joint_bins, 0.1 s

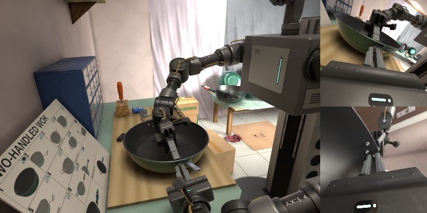R joints 82 -2 -120 63 15 25 -172, 574 217 86, -5 96 -28, 15 29 95, 12. L joints 62 49 -92 67 4 73 -103, 570 254 72, -2 -100 1, -97 2 23, 7. Torso joints 599. Base. Camera 700 729 475, -15 -92 -36, -98 18 -5

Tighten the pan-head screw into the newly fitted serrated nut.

129 127 126 129 128 126 129 27 128 128 128 128 128 128 128 0 128 128 128 128
